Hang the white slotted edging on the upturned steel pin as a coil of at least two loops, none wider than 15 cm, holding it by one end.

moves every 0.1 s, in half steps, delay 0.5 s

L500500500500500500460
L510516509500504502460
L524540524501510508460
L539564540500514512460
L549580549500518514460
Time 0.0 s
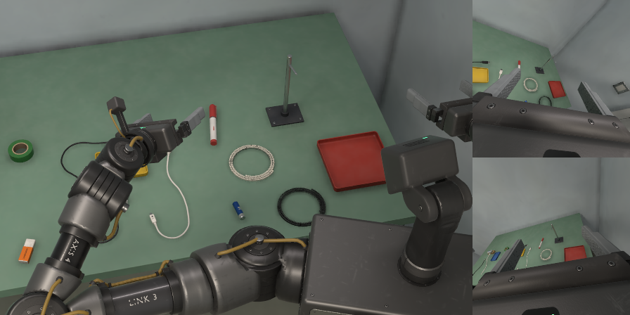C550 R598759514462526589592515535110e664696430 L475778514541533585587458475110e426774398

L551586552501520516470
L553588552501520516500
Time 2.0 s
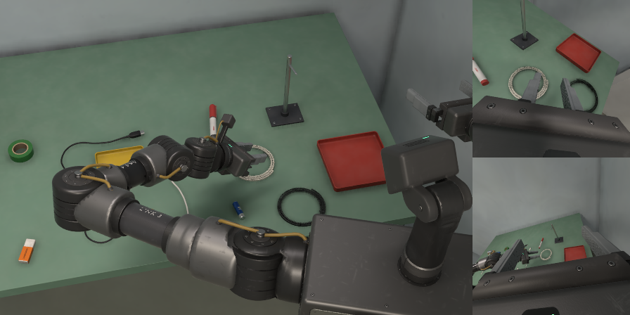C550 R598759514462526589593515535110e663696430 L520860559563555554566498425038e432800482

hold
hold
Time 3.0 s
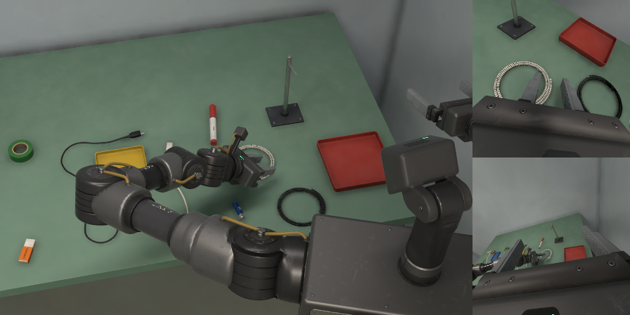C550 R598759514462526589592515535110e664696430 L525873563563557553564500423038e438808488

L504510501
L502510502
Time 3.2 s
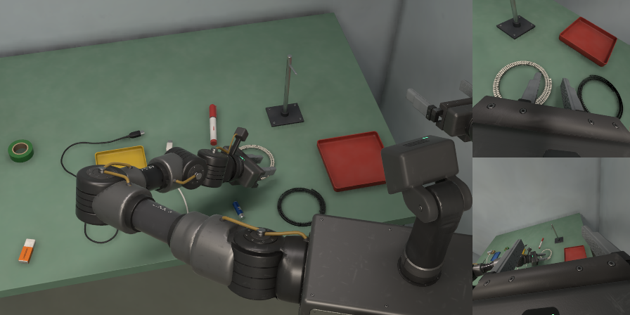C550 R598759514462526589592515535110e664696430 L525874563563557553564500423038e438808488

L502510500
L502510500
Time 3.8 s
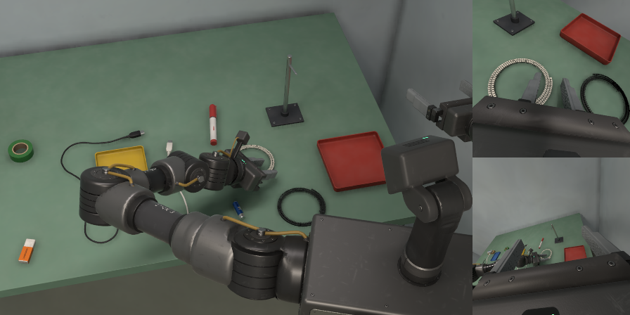C550 R598759514462526589592515535110e664696430 L526878563563557552564500423038e439811489

L500506500
L500506500
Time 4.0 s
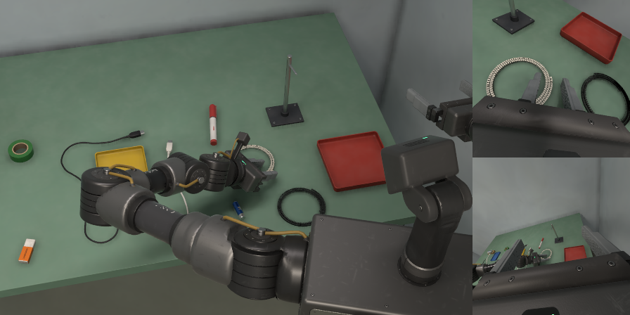C550 R598759514462526589592515535110e664696430 L526879563563557552564500423038e440811489

L500508500
L500508500
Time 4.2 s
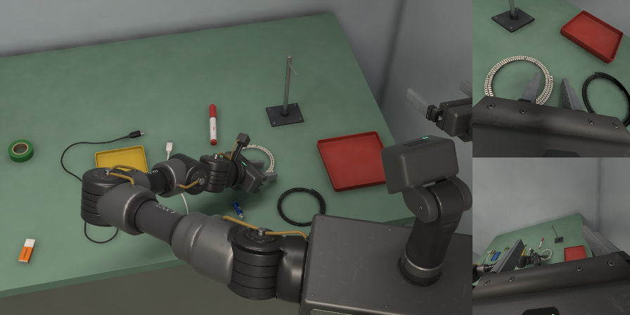C550 R598759514462526589592515535110e664696430 L526880563563557552564500423038e440812490

L500500500
hold
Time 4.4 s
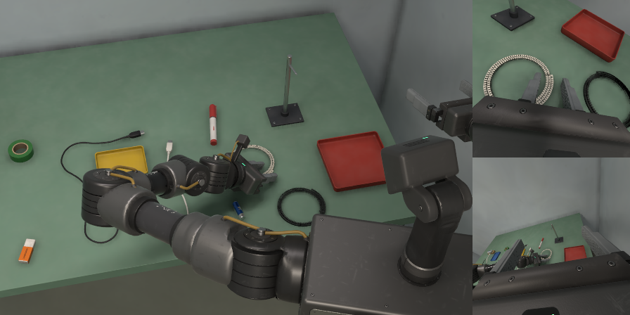C550 R598759514462526589592515535110e664696430 L526881563563557552564500423038e440812490

hold
hold
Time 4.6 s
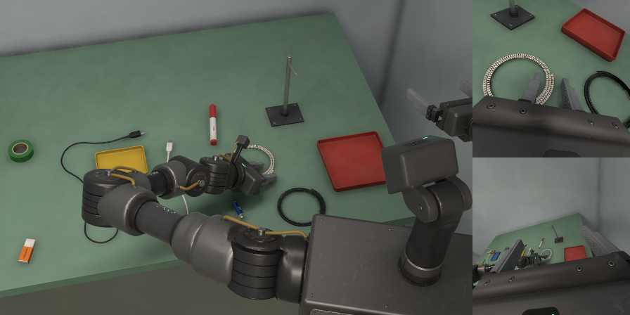C550 R598759514462526589592515535110e664696430 L526881563563557553564500423038e440812490

hold
hold
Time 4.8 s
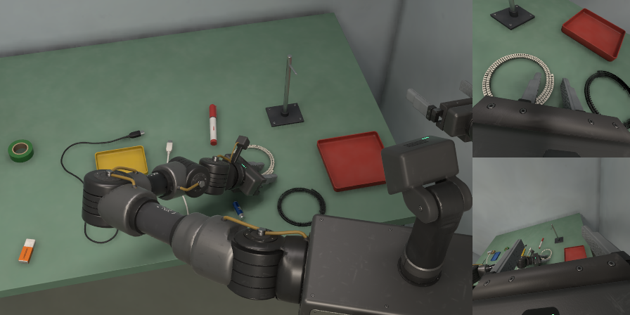C550 R598759514462526589592515535110e664696430 L526881563563557553564500423038e440813490

L500500500500500500462
hold
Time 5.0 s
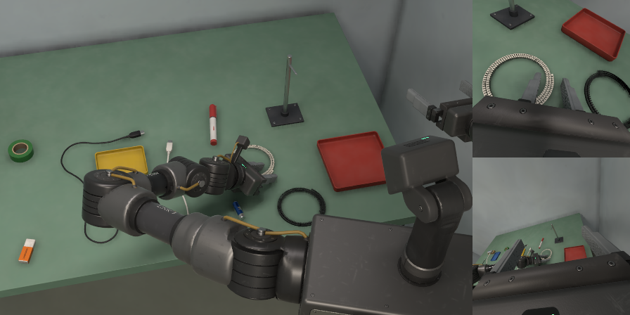C550 R598759514462526589592515535110e664696430 L526881563563557553564500423038e440812490

hold
L502500500
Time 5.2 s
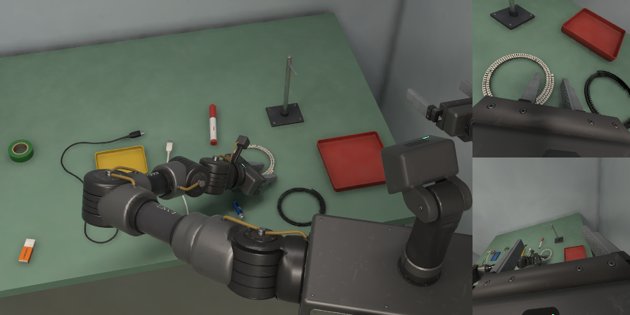C550 R598759514462526589592515535110e664696430 L526881563563557553564500423038e440812490

hold
hold
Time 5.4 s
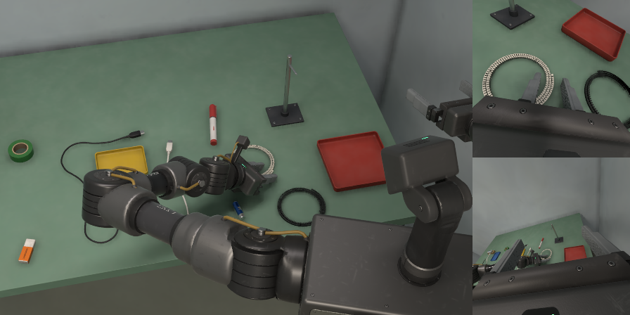C550 R598759514462526589592515535110e664696430 L526881563563557553564500423038e440812490

hold
hold
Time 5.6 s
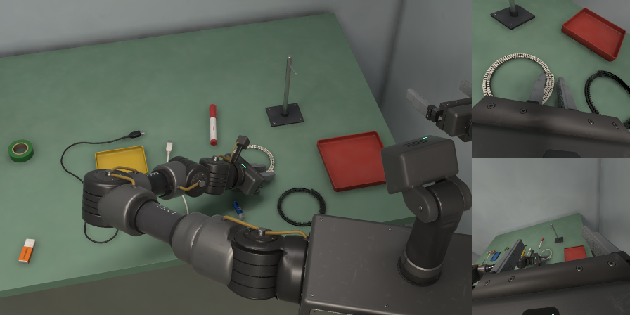C550 R598759514462526589592515535110e664696430 L526881564563557553564500423010e440812490

L496474503500500500506
L495448507
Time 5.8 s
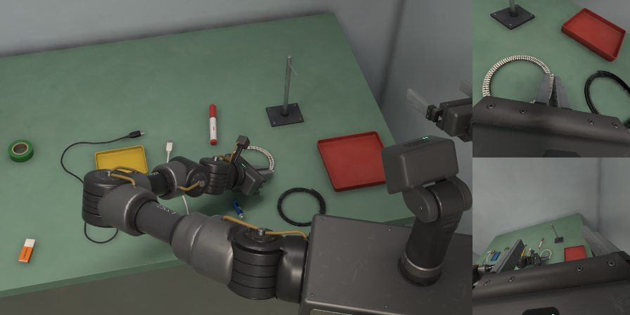C550 R598759514462526589592515535110e664696430 L526881563563557553564500423008e440813490

L493424509
L491418510500500500506
L494412511
L496412513500500500506
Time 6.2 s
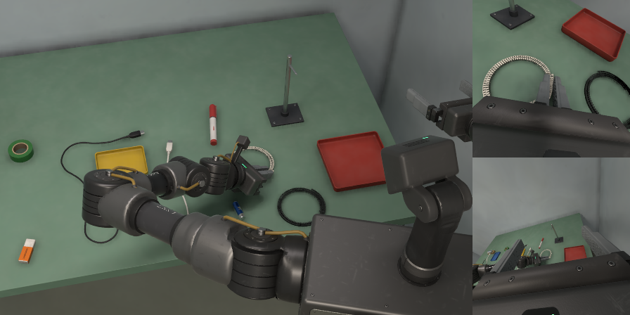C550 R598759514462526589592515535110e664696430 L526881563563557552564500423008e440812489

L507412517498504502500
L522414521497506505500
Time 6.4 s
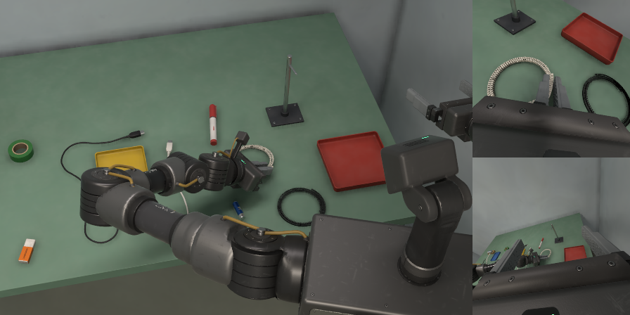C550 R598759514462526589592515535110e664696430 L526875564563557553564500423009e438808489

L545416527495510505500
L562424530495514507500e545460562
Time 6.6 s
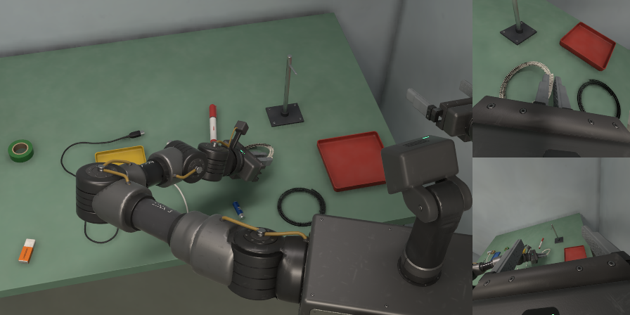C550 R598759514462526589592515535110e664696430 L525868565563557553564500423010e437806488

L572428533495518509500e558454572
L573432535493518509500
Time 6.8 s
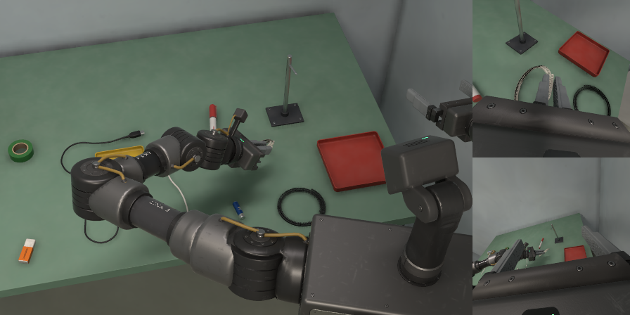C550 R598759514462526589592515535110e664696430 L524857567563557553564500423010e436800489

L575432536493516509500
L569434539495516509500
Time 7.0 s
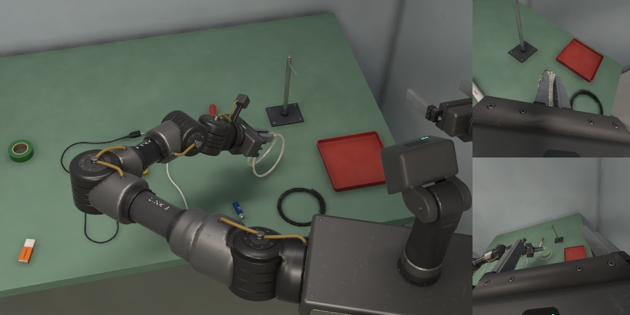C550 R598759514462526589593515535110e663696430 L527848569563559551562500422010e439797493

L550442548497514509500
L530454558497512507500
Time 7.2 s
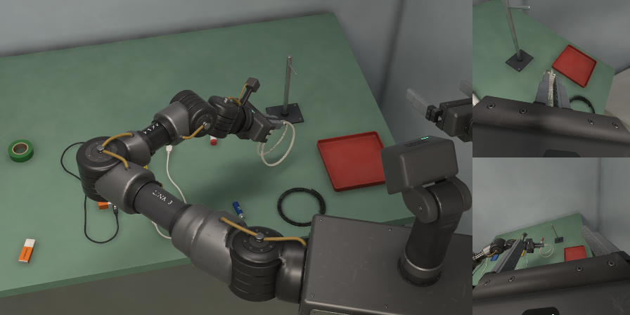C550 R598759514462526589593515535110e663696430 L534840572565561546558500418010e445792500

L509474557499508504500
L496488547498504502500
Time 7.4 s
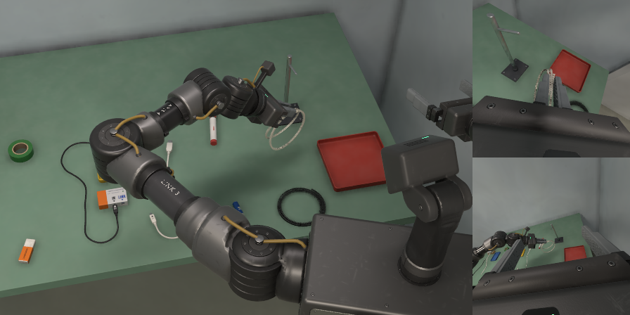C550 R598759514462526589593515535110e663695430 L542833576566564540552500415010e452788508

L493496530
hold
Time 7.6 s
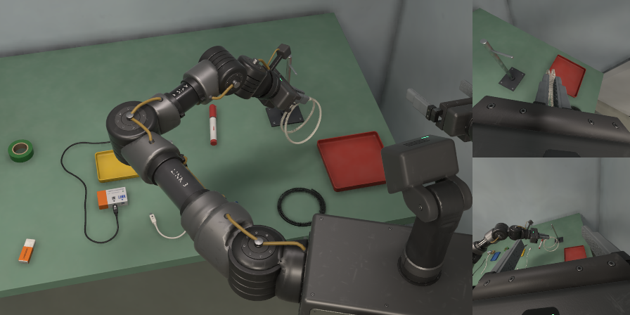C550 R598759514462526589593515535110e663695430 L548826580566567535547500412010e460783513

hold
hold
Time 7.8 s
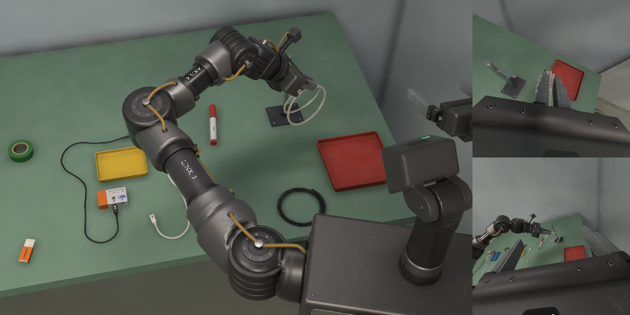C550 R598759514462526589593515535110e663695430 L551822586566568532543500410010e467779517

hold
hold
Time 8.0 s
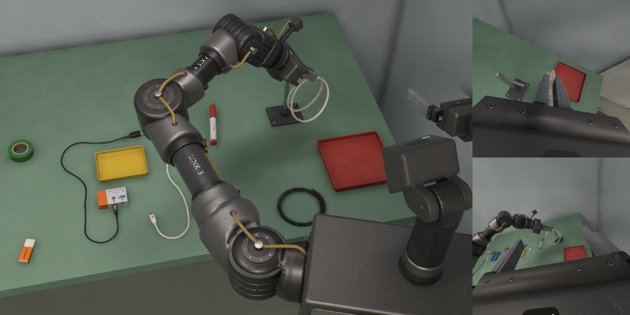C550 R598759514462526589593515535110e663695430 L550821591566569530542499409010e469778518

hold
hold
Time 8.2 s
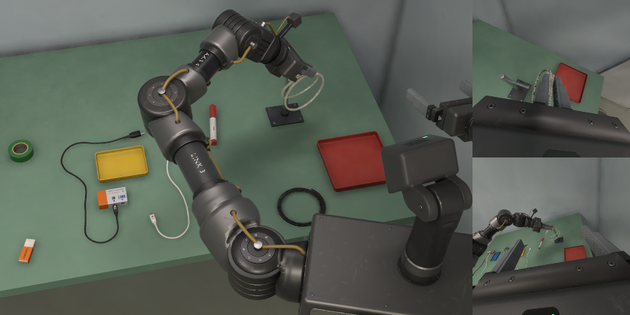C550 R598759514462526589593515535110e663695430 L550821592566569531543500410010e470778518

hold
hold
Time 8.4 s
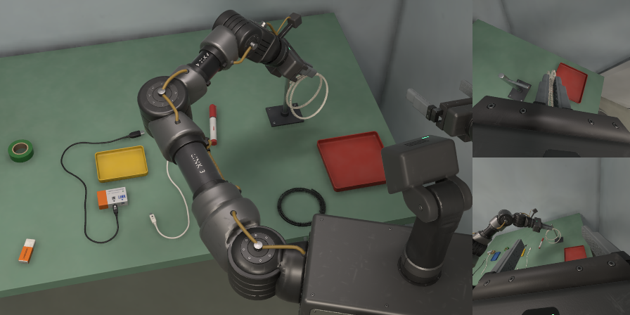C550 R598759514462526589592515535110e663695430 L550821591566569531543500410010e470778518

hold
L499500504
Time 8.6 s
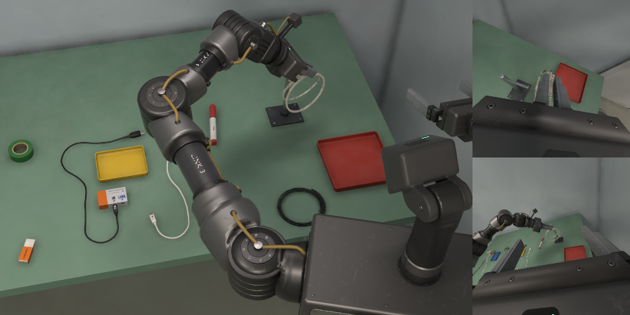C550 R598759514462526589592515535110e663695430 L550821591566569531543500410010e469778518

L492504528
L488510553500502500500
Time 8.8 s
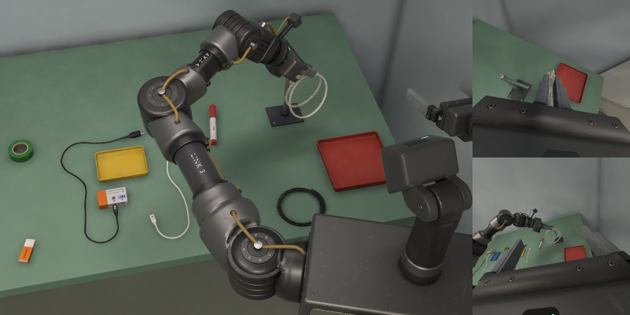C550 R598759514462526589592515535110e663695430 L550821591566569531543500410010e469778518

L485516569
L487520567
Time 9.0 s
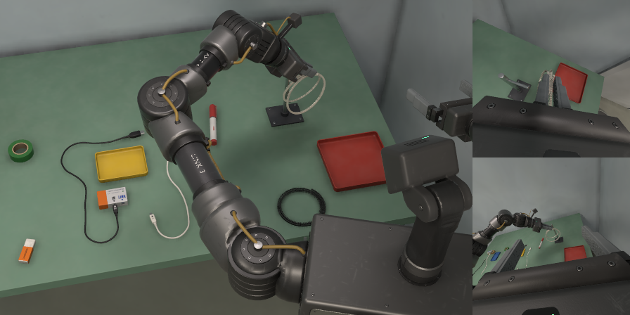C550 R598759514462526589592515535110e663695430 L550821591566569531543500410010e469778518

L490524548502500502500
L492524528
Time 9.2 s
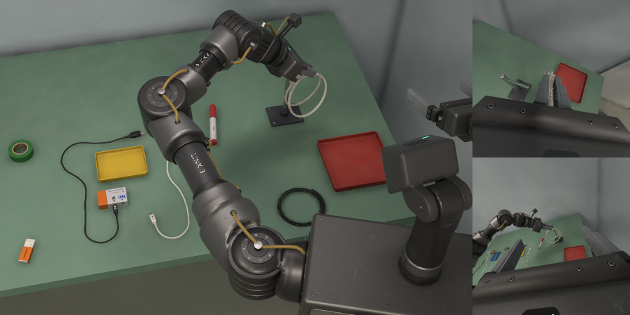C550 R598759514462526589592515535110e663695430 L550821592566569531543500410010e471778519

L494526515
L497524509
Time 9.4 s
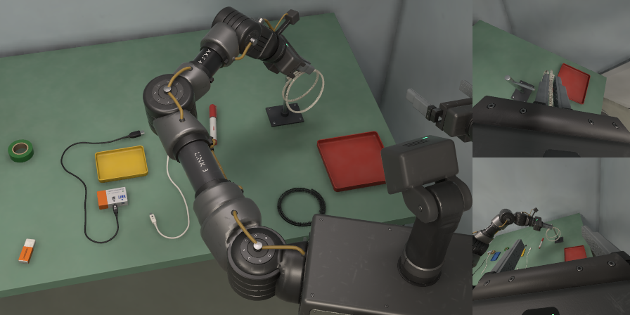C550 R598759514462526589593515535110e663695430 L548823598566569530542499409010e477777522

L499518504
L498506502
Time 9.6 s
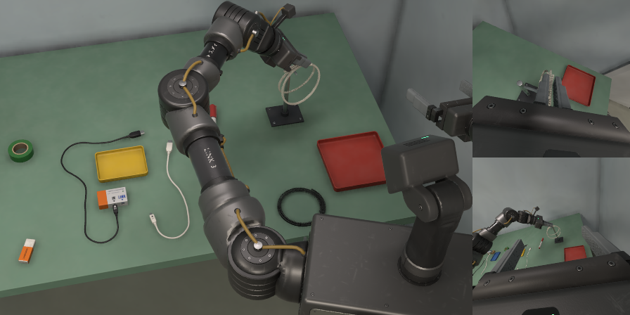C550 R598759514462526589593515535110e663695430 L547825605566569530542499409010e483777524

hold
hold
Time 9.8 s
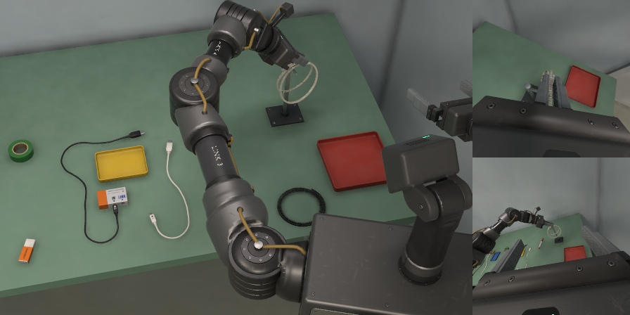C550 R598759514462526589593515535110e663695430 L547827607566569530541500409010e485779525

hold
hold
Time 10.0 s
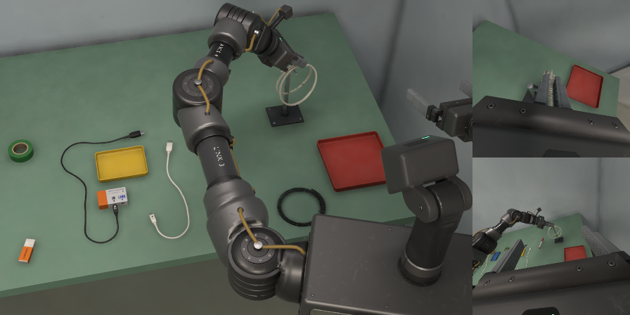C550 R598759514462526589593515535110e663695430 L546830608566569530541500409010e485780525

hold
hold
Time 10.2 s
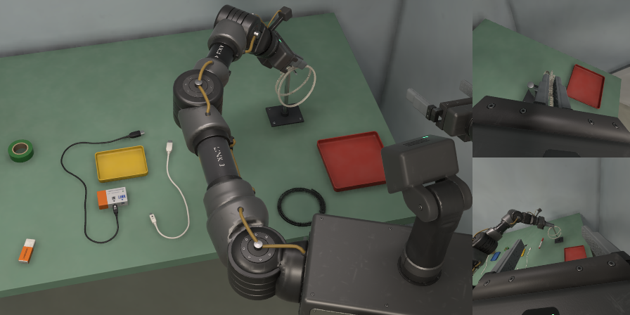C550 R598759514462526589592515535110e663695430 L546830608566569530542500409010e485780525

hold
hold
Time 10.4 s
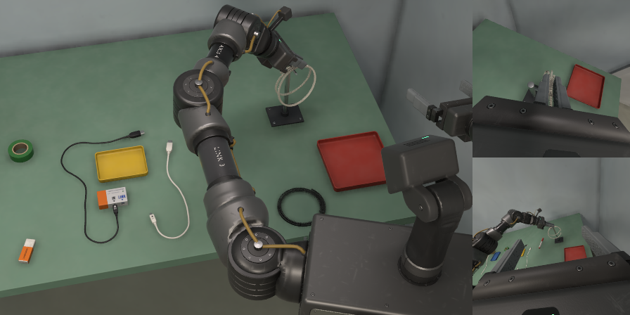C550 R598759514462526589592515535110e663695430 L546830608566569530542500409010e485780525

hold
hold
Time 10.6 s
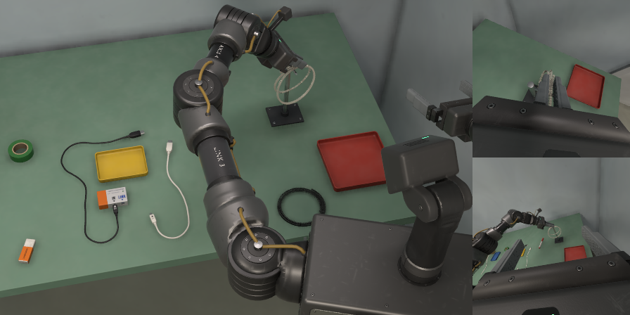C550 R598759514462526589592515535110e663695430 L546830608566569530542500409010e485780525

hold
hold
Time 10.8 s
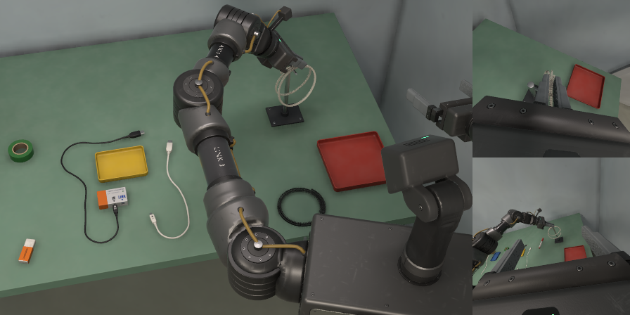C550 R598759514462526589592515535110e663695430 L546830608566569530542500409010e485780525

L500500500500500500520
hold
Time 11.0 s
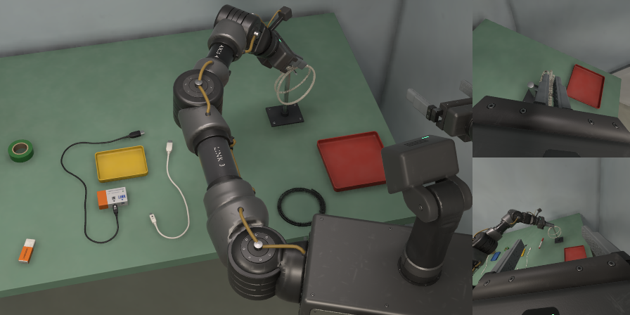C550 R598759514462526589592515535110e663695430 L546830608566569530542500409010e485780525

hold
hold
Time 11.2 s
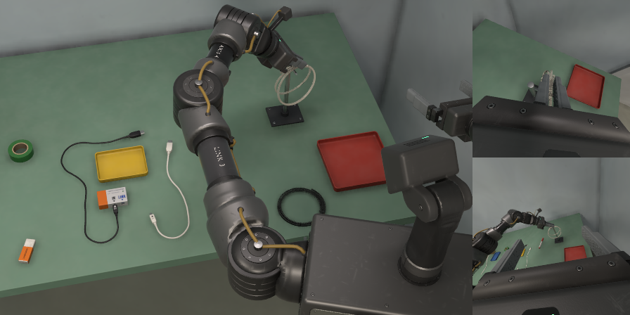C550 R598759514462526589592515535110e663695430 L546830608566569530542500409010e485780525

hold
hold
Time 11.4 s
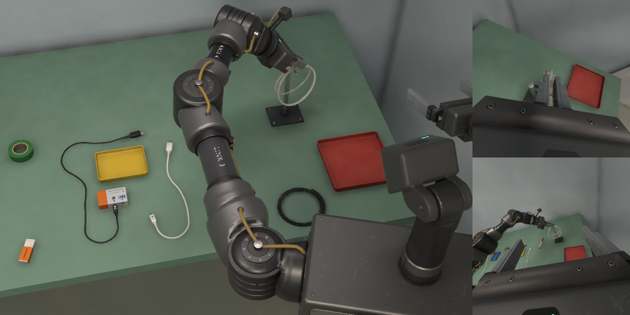C550 R598759514462526589592515535110e663695430 L546830608566569530542500409010e485780525

L500494500
L498480498
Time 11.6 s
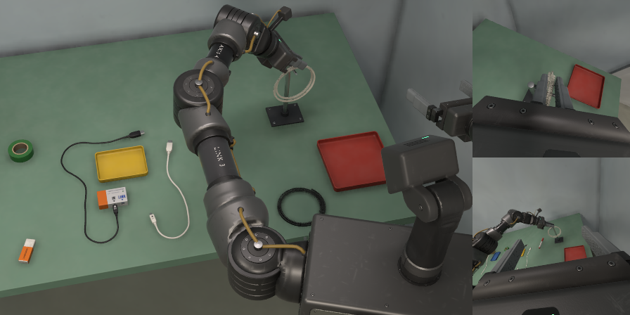C550 R598759514462526589592515535110e663695430 L546830608566569530542500409029e485780525

L492462491500498500500
L490442475500496500500
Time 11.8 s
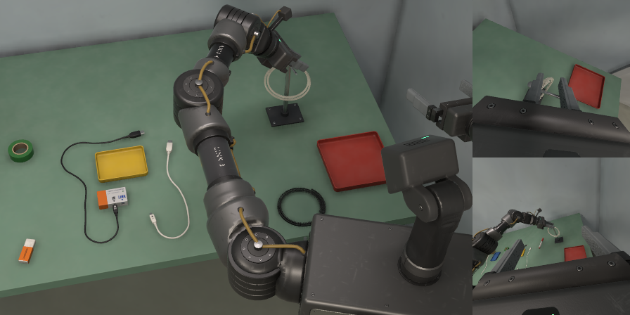C550 R598759514462526589592515535110e663695430 L546830608566569530542500409030e485780525

L491438455498492502500
L499444431498486502500
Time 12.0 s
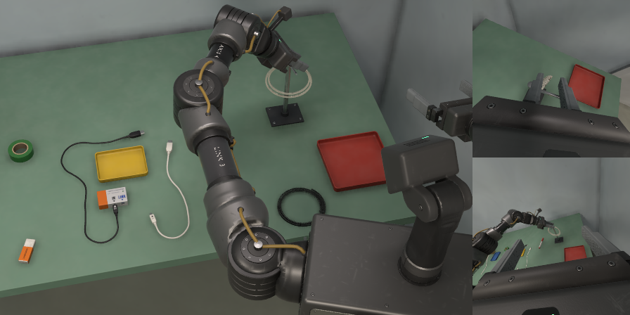C550 R598759514462526589592515535110e663695430 L546830608566569530542500409030e485780525

L503458418498482502500
L505464420498482502500
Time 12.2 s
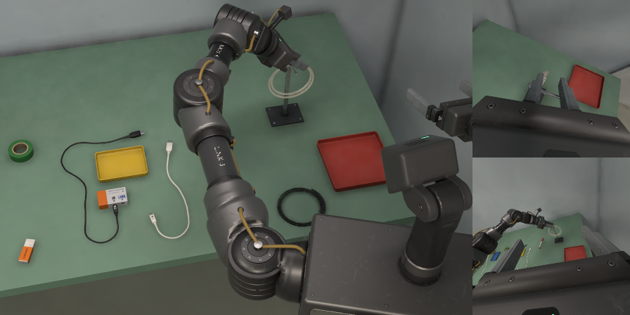C550 R598759514462526589592515535110e663695430 L546829608566569530542500409030e485779525

L505470430498486502500
L507478446498488502500
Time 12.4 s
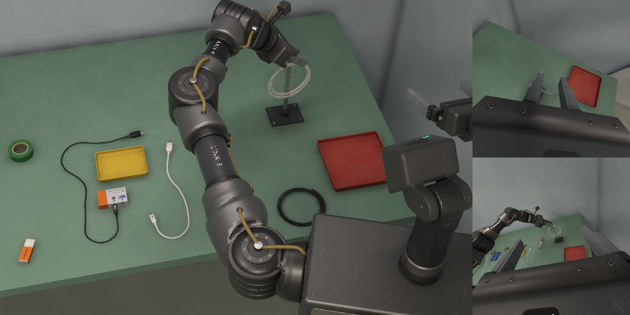C550 R598759514462526589592515535110e663695430 L545824606565569531543500410030e481776523

L504486463498492500500
L503494481
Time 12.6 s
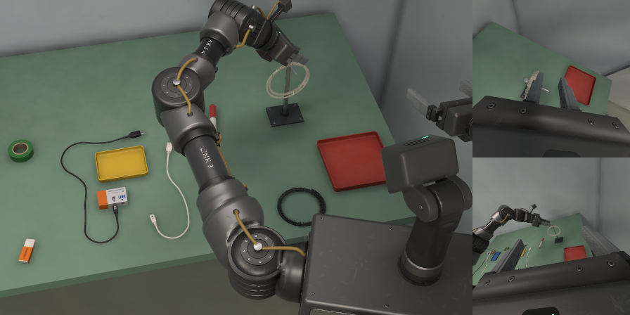C550 R598759514462526589592515535110e664695430 L545817598562570535549500413030e470775518

hold
hold
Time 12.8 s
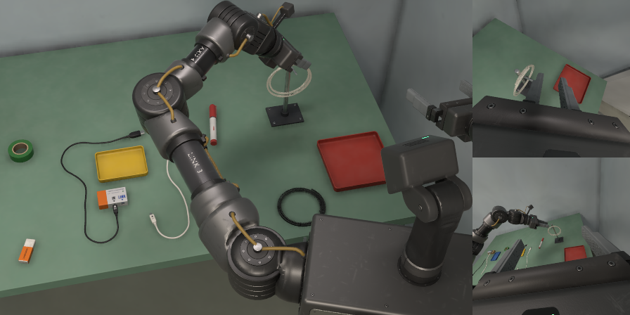C550 R598759514462526589592515535110e664695430 L545814591560571538553500415030e466774516

hold
hold
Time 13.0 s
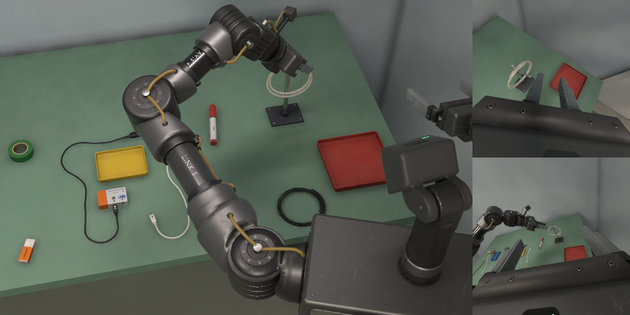C550 R598759514462526589592515535110e663695430 L546811584557571541558501418030e462773514

hold
hold
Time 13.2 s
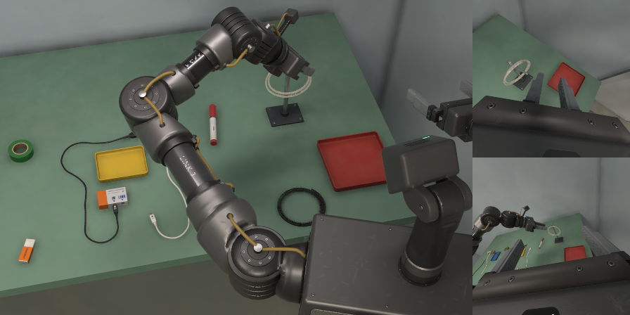C550 R598759514462526589592515535110e663695430 L546810583557571541558500419030e462773513

hold
hold
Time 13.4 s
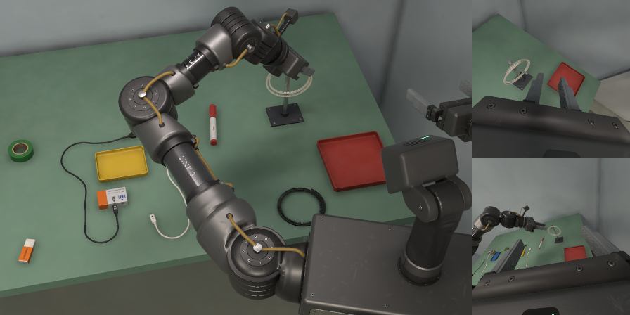C550 R598759514462526589592515535110e663695430 L546810583557571541558500419030e462773513

hold
hold
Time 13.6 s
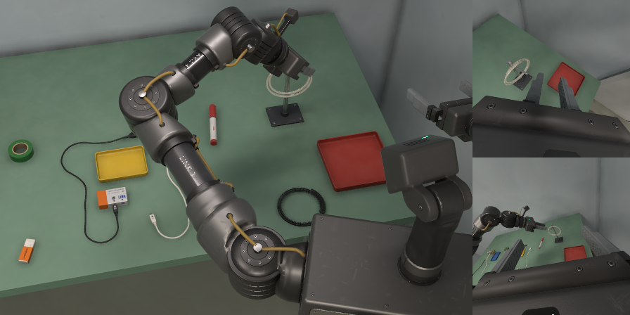C550 R598759514462526589592515535110e663695430 L546810583557571541558500419030e462773514

hold
hold
